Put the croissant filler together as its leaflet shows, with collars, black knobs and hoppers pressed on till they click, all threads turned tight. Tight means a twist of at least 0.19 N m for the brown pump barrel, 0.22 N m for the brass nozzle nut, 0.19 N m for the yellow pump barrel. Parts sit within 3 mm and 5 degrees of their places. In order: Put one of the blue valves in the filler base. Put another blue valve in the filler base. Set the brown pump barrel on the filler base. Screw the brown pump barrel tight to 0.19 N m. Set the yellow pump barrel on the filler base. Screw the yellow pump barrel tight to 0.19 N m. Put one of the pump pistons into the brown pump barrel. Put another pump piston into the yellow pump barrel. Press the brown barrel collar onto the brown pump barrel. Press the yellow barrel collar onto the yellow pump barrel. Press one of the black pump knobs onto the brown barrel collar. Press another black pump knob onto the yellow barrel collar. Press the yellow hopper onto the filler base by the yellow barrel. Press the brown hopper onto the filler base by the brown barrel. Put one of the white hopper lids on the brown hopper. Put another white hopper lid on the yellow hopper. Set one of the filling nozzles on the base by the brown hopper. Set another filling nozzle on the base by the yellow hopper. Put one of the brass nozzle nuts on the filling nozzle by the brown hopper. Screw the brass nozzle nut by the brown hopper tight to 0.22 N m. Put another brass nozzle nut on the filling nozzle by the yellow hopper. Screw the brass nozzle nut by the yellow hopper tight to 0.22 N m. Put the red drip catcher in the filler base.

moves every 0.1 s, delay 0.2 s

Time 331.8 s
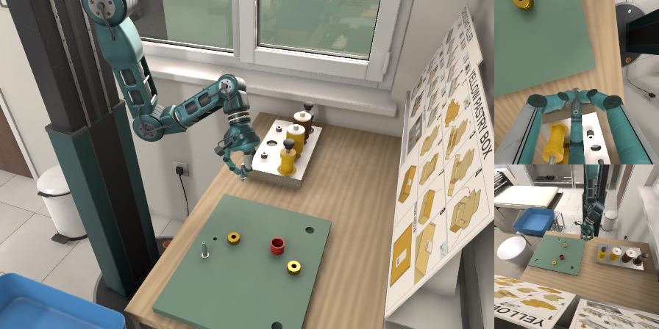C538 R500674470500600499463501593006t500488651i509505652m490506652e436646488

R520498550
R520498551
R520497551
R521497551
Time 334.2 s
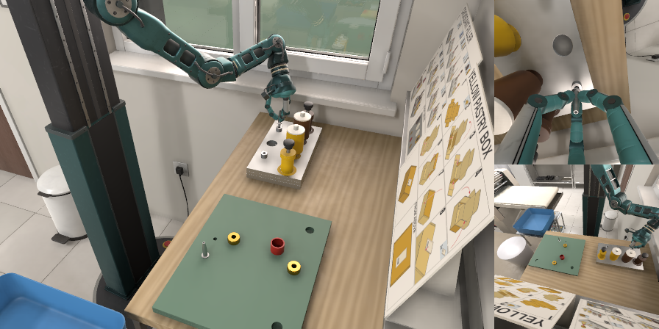C538 R530677544502600501464500593006t500488651i509505652m490506652e469624522

R500507500i483489488m518488487
R500507500i483489488m518488487
R500508499i483489488m518488487
R500505499i483488488m518488487
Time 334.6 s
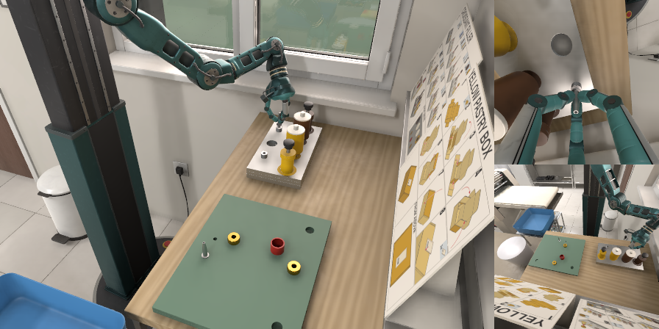C538 R530679544502600501464500593006t500488651i509505652m490506652e469624522

R500502500i483488488m518487487
Ri483488488m518487487
Ri483488488m518487487
Ri483488488m518487487
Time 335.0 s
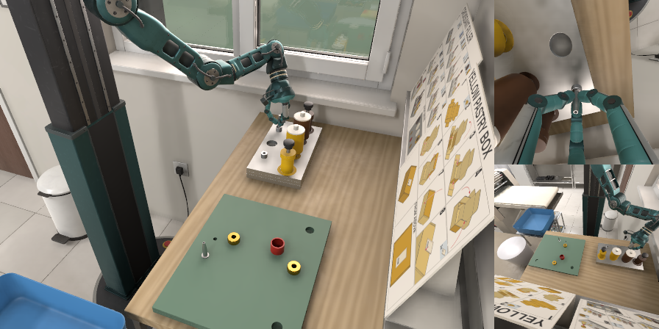C538 R530681544502600501464500593006t500488651i509505652m490506652e469624521

Rt500507497i491494495m509493495
Rt500499500i499500500m501500500
Ri501500500m499500500
Rt500499500i501501500m499501500
Rt500498499i502501499m499501499
Ri502501499m498501499
Rt500494500i506503500m494503500
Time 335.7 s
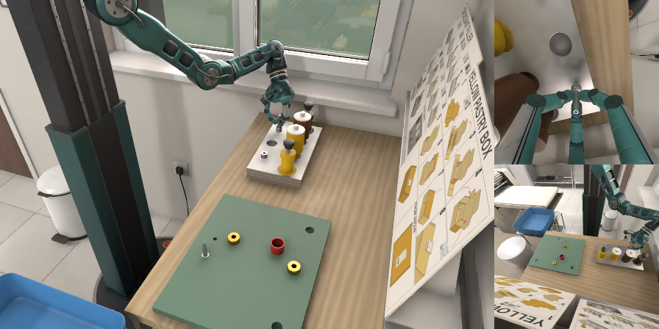C538 R530681544502600501464500593011t500486652i511507652m488507652e469624522

Rt500495501
R500496499500499500500
R500485499500496500500t500499501
R500471498500493500500
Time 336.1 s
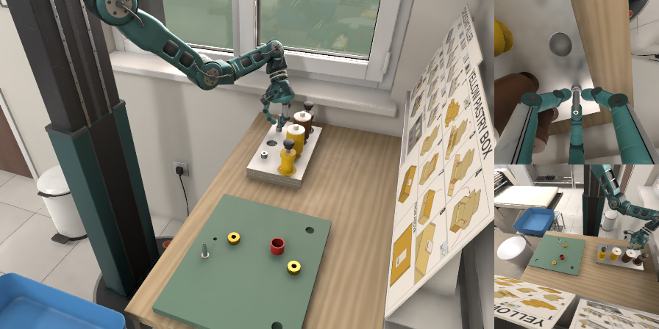C538 R530681544502600501464500593021t500481652i516509652m484509652e469624522

R500458494500490500500
R500455485500489500500
R499461469500492500500
R498473455500496500500
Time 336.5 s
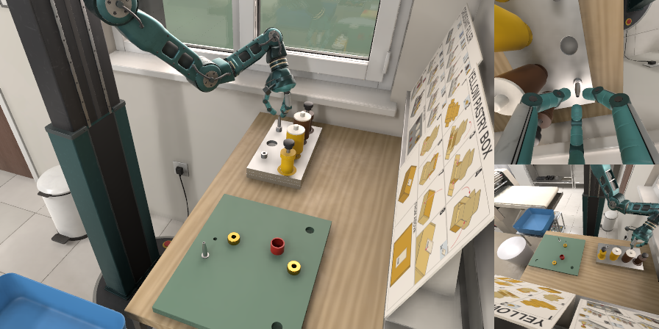C538 R530665541502600501452500588023t500480652i517510652m483510652e468625520

R498483446
R499491444499501501500
R499497444499503501500
R498499444499504501500
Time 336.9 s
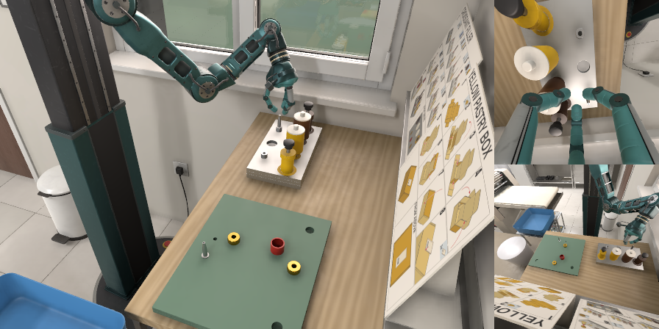C538 R530657520502600502449500586023t500480652i517510652m483510652e467630510

R497500444500504500500
R495500444500503500500
R492500444499503500500
R489500445499504500500
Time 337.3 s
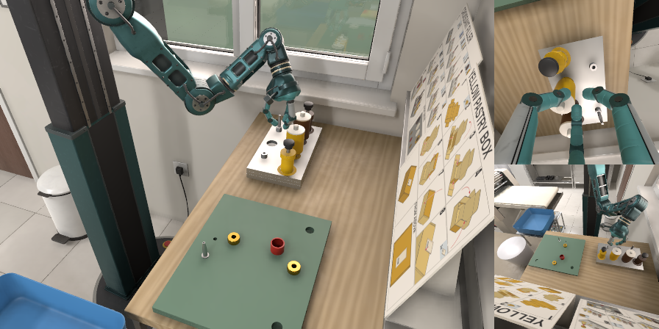C538 R528657497501600502454499589023t500480652i517510652m483510652e465634498

R486501446499504500500
R483500447499504501500
R480500448500504501500
R477500449500504500500
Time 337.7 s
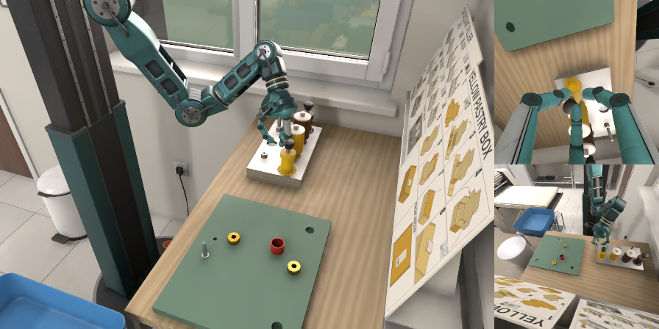C538 R523657477501600501458500591023t500480652i517510652m483510652e462637491

R474500449499503500500
R472500451499503500500
R470500453499504500500
R468500455499504500500
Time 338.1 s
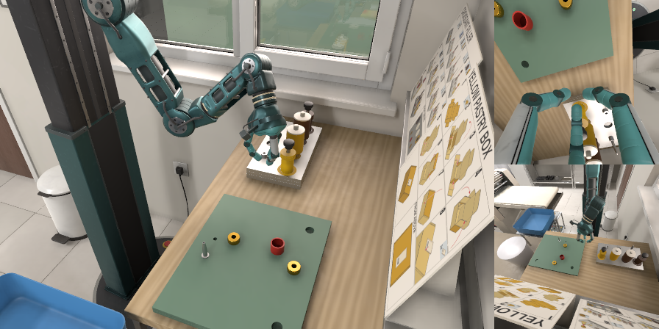C538 R511657453501600501463499593023t500480652i517510652m483510652e454640480

R466500456500503501500
R465501456500503501500
R465501456499503500500
R465503456499503500500
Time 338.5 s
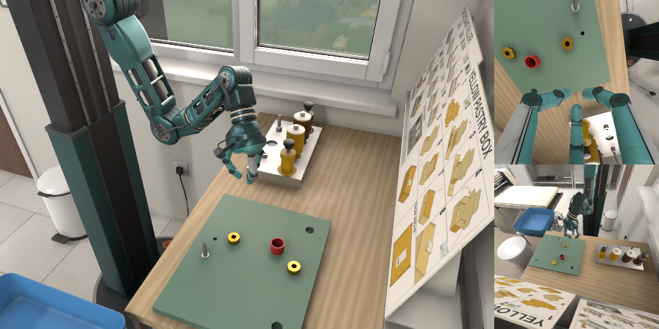C538 R497657434501600501468499595023t500480652i517510652m483510652e447642474

R465506457499503501500
R466514459500504501500
R469523462
R474532468499503500500
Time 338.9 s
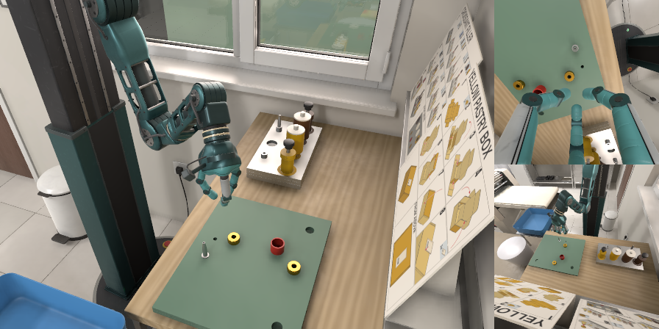C538 R484659418500600501472499596023t500480652i517510652m483510652e442643470

R482540478
R490541488
R496532496
R500520500
